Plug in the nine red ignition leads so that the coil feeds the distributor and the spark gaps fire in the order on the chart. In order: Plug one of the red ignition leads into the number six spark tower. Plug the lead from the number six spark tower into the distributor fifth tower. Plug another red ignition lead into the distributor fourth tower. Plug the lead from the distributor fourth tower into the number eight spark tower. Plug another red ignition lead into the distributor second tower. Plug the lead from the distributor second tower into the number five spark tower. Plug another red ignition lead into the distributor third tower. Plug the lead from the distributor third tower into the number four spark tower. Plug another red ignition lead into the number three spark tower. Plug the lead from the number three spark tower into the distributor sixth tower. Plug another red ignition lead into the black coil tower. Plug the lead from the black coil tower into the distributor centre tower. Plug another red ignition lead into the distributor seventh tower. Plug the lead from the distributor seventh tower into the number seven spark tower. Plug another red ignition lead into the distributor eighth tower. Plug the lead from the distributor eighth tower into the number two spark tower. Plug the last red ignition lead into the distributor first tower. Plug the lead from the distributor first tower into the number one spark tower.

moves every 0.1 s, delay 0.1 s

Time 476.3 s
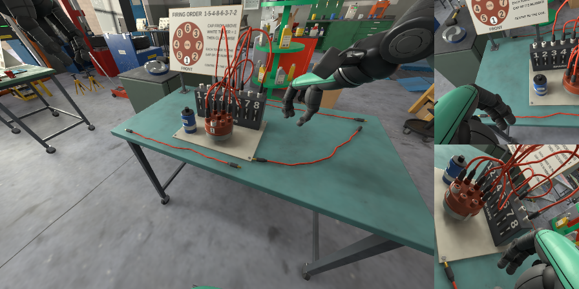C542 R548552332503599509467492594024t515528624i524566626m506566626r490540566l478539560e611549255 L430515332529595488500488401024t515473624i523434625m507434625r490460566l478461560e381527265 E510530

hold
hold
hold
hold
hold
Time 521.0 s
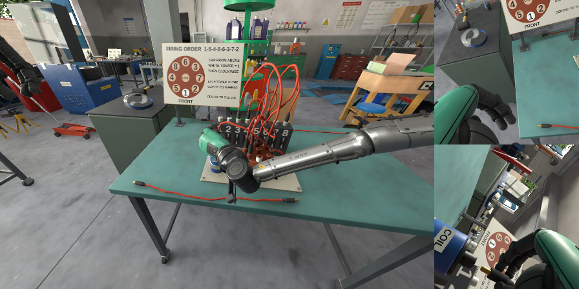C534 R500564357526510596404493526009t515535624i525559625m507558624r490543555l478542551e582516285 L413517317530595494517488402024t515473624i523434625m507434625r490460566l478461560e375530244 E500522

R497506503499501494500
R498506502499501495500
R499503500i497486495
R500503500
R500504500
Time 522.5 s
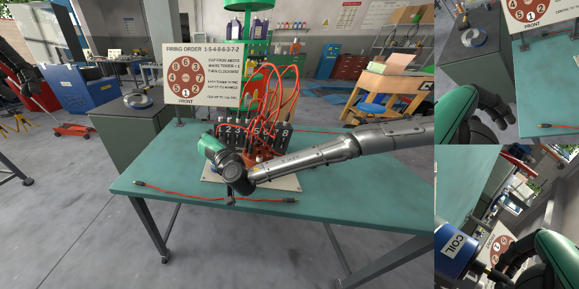C534 R499568358527509596404499527009t515534624i525558626m506558624r490543555l478542551e579517286 L413518317530595494517488402024t515473624i523434625m507434625r490460566l478461560e375530244 E500522

hold
R501502500499500500500t504528488i495483492m499488495
R501504501499500501500t505530487i496482492
R502506501498500503500m500488494
R502508501497500504500
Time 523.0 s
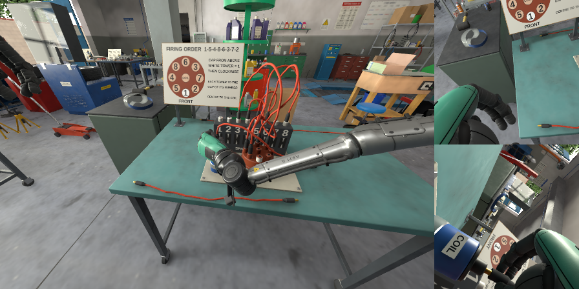C534 R499568358527510596404499527009t514534624i523558625m506558624r490543555l478542551e579517286 L413517317530595494517488402024t515473624i523434625m507434625r490460566l478461560e375530244 E500522

R502507501497500504500
R501507500
hold
hold
R502509500497500502500e501500500
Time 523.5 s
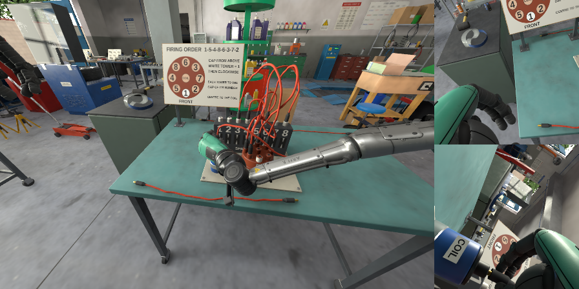C534 R499569358526513596404494527009t514534624i523558625m507558624r490543555l478542551e580519287 L413517318530595494517488402024t515473624i523434625m507434625r490460566l478461560e375530245 E500522

R502511500496500504500
R502512500496500504500
R503513501496500503500
hold
Rt508530487m498486494
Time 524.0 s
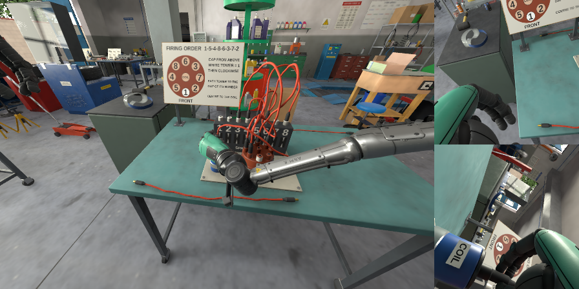C535 R499570358525517595404489527009t513535624i523558625m507559624r490543555l478542551e581520287 L413517317530595494517488402024t515473624i523434625m507434625r490460566l478461560e375530245 E500522

hold
hold
R502506500500500497500
R501503500502500493500t510530486m501487494
R500500500503500492500
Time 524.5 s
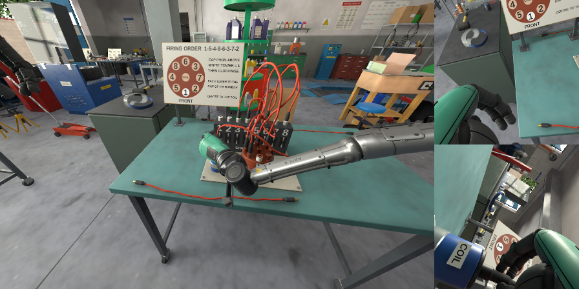C535 R499570358525517595404489527009t512535624i523558625m505559625r490543555l478542551e581520287 L413517317530595494517488402024t515473624i523434625m507434625r490460566l478461560e375530245 E500522

R500498500503500492500e496499501
hold
R500499500
hold
Rt505530486i496481491
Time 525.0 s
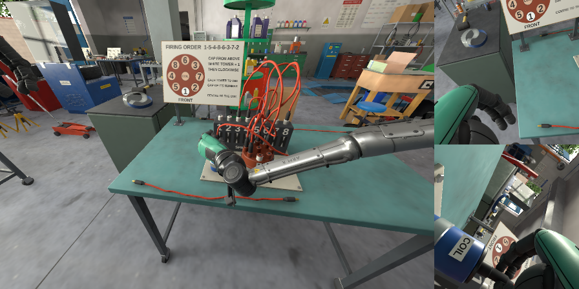C535 R499569357526510596404499527009t516535624i524558625m507558624r490543555l478542551e580518286 L413516317530595494517488402024t515473624i523434625m507434625r490460566l478461560e375530245 E500522

R500499500
hold
R500498500
hold
hold
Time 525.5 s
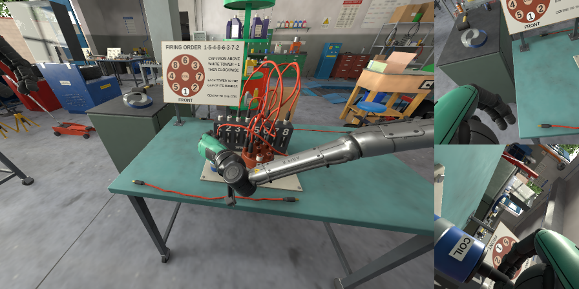C535 R499569357527510596404499527009t516535624i521558625m507558624r490543555l478542551e580518286 L413517317530595494517488402024t515473624i523434625m507434625r490460566l478461560e375530244 E500522

R500499499500500500500
Rt504530486
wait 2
Rt502519493i500488495m499493497
Rt500503499i500498499m500499499
Rt500499500i500501500m500501500
R500500500t500499500i499501500m500501500
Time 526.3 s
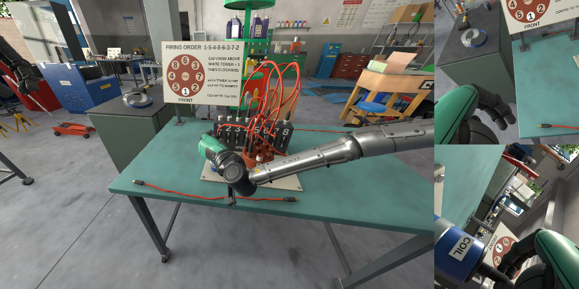C535 R499569357527510596404499527010t516534624i522559625m506558624r490543555l478542551e580518286 L413517317530595494517488402024t515473624i523434625m507434625r490460566l478461560e375530244 E500522

Rt500499500i499502500m500502500
Rt500498500i499502500m500503500
Rt500497500i499503500m500504500
Ri500502500m500502500
Rt499498500i501501500m500502500r500499502l500499501
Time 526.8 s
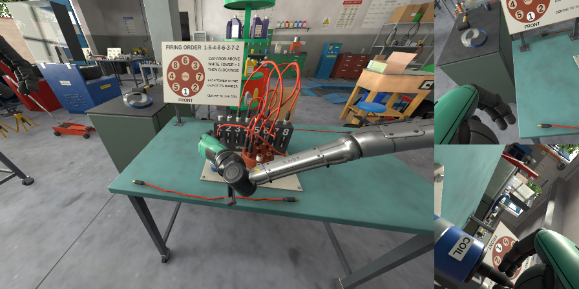C535 R499569357527510596404499527018t516530624i520563625m507563625r490543555l478542551e580518286 L413517317530595494517488402024t515473624i523434625m507434625r490460566l478461560e375530244 E500522

Ri501501500r500498506l501498505
R498498495i503501500m500501501r500498504l500498504
R494495483499501500500m500501501r500497504l501498504
R493488469497504499500i502501500r500498504l501499504
R496478456493509499500e492478495 Le499500500
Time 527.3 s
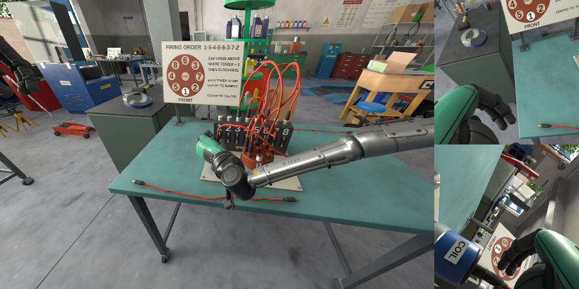C535 R498568353528511595404500528021t516529624i523564625m507564625r490540561l478539555e579518286 L413517317530595494517488402024t515473624i523434625m507434625r490460566l478461560e375530244 E500522

R505468454489514499500t499499500i500502500m500502500l500501503e495469490
R520460464486519499500r500500502l500500502
R534457476484521499500
R546457484483521500500
R553459488483519501500r500501501e534483470
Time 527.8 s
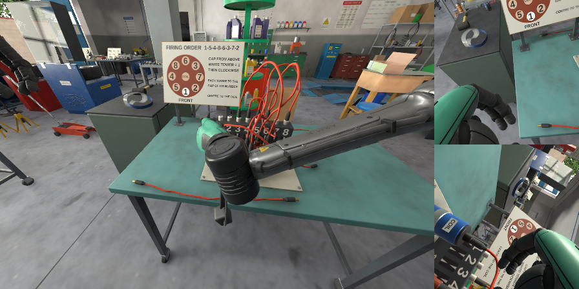C535 R508550334553531579415510552024t515528624i523566625m507566625r490539565l479539560e581505280 L413517317530595494517488402024t515473624i523434625m507434625r490460566l478461560e375530245 E500522

R557462490484517502500e538488467
R560466490485515503500
R562469490487514503500
R564473489488513504500
R565476489489511504500e536514465
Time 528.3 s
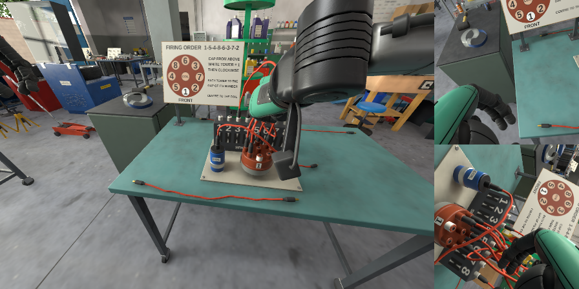C535 R536535328568549554430522568024t515528624i523566625m507566625r490540566l479539560e601501263 L413517317530595494517488402024t515473624i523434625m507434625r490460566l478461560e375530245 E500522

R565478488490510504500e533516464
R566479486491510505500e529520465
R566481485491509506500
R566483484492508506500
R561485484493507505500
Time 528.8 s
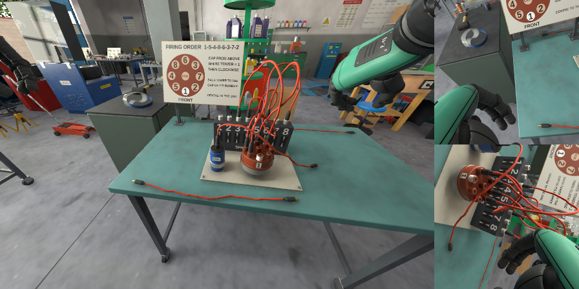C535 R570524320570563533440528575024t515528624i523566625m507566625r490540566l479539560e618511245 L413516317530595494517488402024t515473624i523434625m507434625r490460566l478461560e375530245 E500522

R546489486495506504500
R528493491
R513497496499502501500
hold
hold
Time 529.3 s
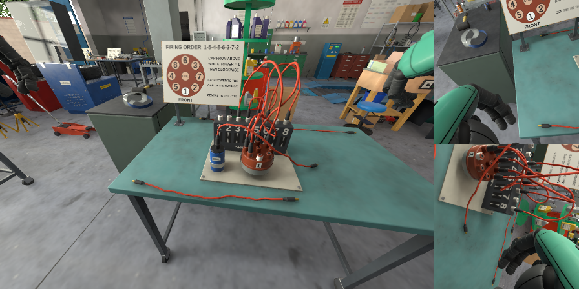C535 R590520313568570523444530577024t515528624i523566625m507566625r490540566l479539560e624520236 L413516317530595494517488402024t515473624i523434625m507434625r490460566l478461560e375530245 E500522

hold
B500498499
B500490496
B500478491
B499466486
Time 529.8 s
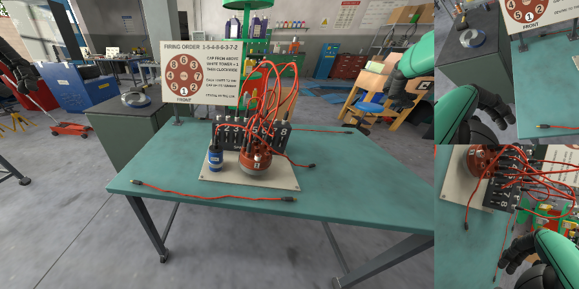C535 R591519313568569522444530577024t515528624i523566625m507566625r490540566l479539560e624520237 L413517317531595494517488402024t515473624i523434625m507434625r490460566l478461560e375530244 E500522

B499456481
B499448478
B498444477
B498444477
B499448478
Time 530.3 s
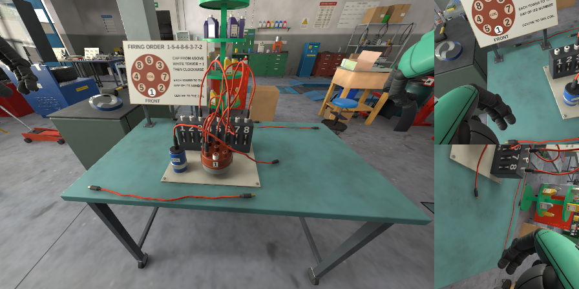C535 R591520313568570522444530577024t515528624i523566625m507566625r490540566l479539560e620520237 L413516317530595494517488402024t515473624i523434625m507434625r490460566l478461560e371530243 E500522

B499455480
B499464484
B499475490
B500488495
hold
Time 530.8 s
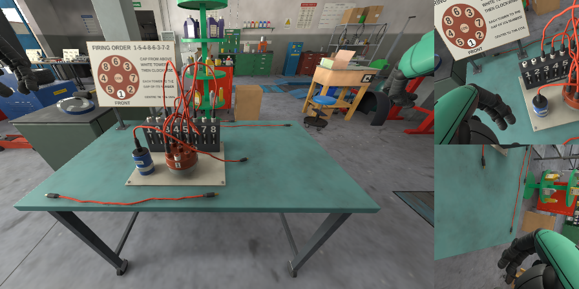C535 R590520313568570522444530577024t515528624i523566625m507566625r490540566l479539560e622520236 L413516317530595494517488402024t515473624i523434625m507434625r490460566l478461560e374530245 E500522

hold
hold
R502500500
hold
hold
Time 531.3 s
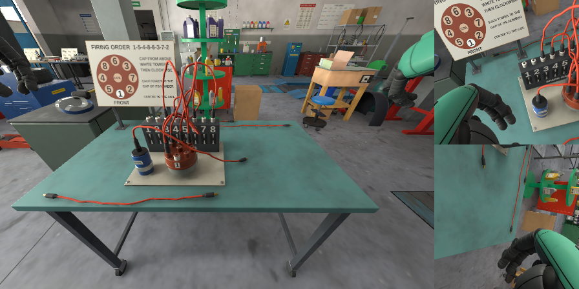C535 R591520313568570522444530577024t515528624i523566625m507566625r490540566l479539560e623520236 L413516317530595494517488402024t515473624i523434625m507434625r490460566l478461560e375530245 E500522

hold
L499486500503500499500
L504473500506500498500
L524470504509500497500
L546477509510500498500
